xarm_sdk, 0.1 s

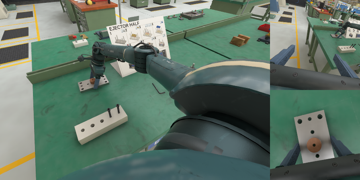R 643 -276 19, 12 37 -92, 95 -31 0, 84. L 277 390 265, 79 -53 -32, -56 -83 0, 110. Base. Head -46 45. Camera 86 -58 498, 49 -50 -71, -72 -70 0
right.set_servo_cartesian([642.9, -276.4, 18.8, -179.9, -23.0, 71.7])
right.set_gripper_position(648)
left.set_servo_cartesian([277.4, 390.3, 264.8, -179.9, -71.5, -34.2])
left.set_gripper_position(850)
base.move(0.0, 0.0, 0.0)
head.move(-45.7, 45.1)

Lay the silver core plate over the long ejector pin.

right.set_servo_cartesian([643.0, -276.4, 15.8, -179.9, -23.0, 71.7])
right.set_gripper_position(571)
left.set_servo_cartesian([277.6, 390.4, 264.6, -179.9, -71.5, -34.2])
base.move(-0.2, -0.1, 0.0)
